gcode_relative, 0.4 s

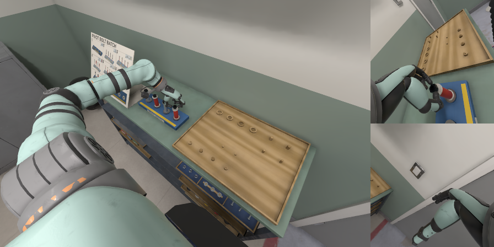R 405 -350 508, 0 0 -100, 100 0 0, 81, tips 13 -10 103, 18 89 104, 3 90 105. L 428 428 94, -2 1 -100, -59 81 2, 13, tips 15 -21 90, 14 -57 91, 5 -37 61. Base. Head 40 47. Camera 98 53 583, 45 44 -77, 64 -76 -6

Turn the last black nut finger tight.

T1 G91 G1 X0.7 Y-0.4 Z-0.3
T2 G91 G1 X-0.6 Y0.5 Z0.1 A0.1 B0.3 C44.4 S13.3
T2 M100 (middle) 0.8 0.0 1.1
